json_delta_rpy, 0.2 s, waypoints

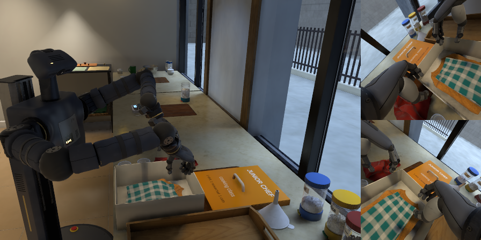R 617 -108 171, -24 14 -96, 70 71 -7, 37, tips 15 21 124, 21 74 126, 4 73 126, -13 73 122, -28 75 109. L 535 48 166, -7 -17 -98, -100 7 5, 43, tips 14 -18 124, 21 -76 125, 4 -76 125, -13 -77 121, -28 -79 109. Base. Camera 809 -985 707, -19 92 -35, 98 21 1

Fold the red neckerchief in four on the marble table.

{"right": {"position": {"x": 0.3, "y": 7.2, "z": 7.0}, "rotation": {"roll": 2.5, "pitch": 1.4, "yaw": -2.0}, "grip": 0.40, "thumb": {"thumb_x": 0.0, "thumb_y": -0.6, "thumb_z": 0.0}, "index": {"index_x": 0.0, "index_y": 0.1, "index_z": 0.0}, "middle": {"middle_x": 0.0, "middle_y": 1.0, "middle_z": 0.0}, "ring": {"ring_x": 0.0, "ring_y": 1.0, "ring_z": 0.0}, "little": {"little_x": 0.1, "little_y": 0.2, "little_z": 0.0}}, "left": {"position": {"x": -20.0, "y": 33.4, "z": -2.6}, "rotation": {"roll": 1.9, "pitch": -1.1, "yaw": -5.5}, "grip": 0.48, "thumb": {"thumb_x": 1.0, "thumb_y": 1.8, "thumb_z": 0.0}, "index": {"index_x": 0.0, "index_y": -1.5, "index_z": 0.0}, "middle": {"middle_x": 0.0, "middle_y": -1.5, "middle_z": 0.0}, "ring": {"ring_x": 0.0, "ring_y": -0.9, "ring_z": 0.0}, "little": {"little_x": 0.0, "little_y": -0.8, "little_z": 0.0}}}
